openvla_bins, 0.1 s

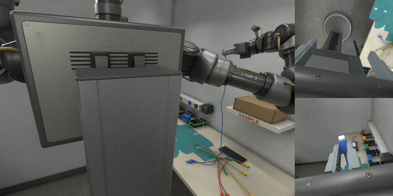R 415 -238 792, -50 -5 87, 86 -14 49, 15. L -136 -198 613, -3 95 32, 91 -11 40, 110. Base. Camera 653, 3 -95 -32

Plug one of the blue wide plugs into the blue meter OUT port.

128 128 128 128 128 128 1 128 128 128 128 128 128 255 128 128 128
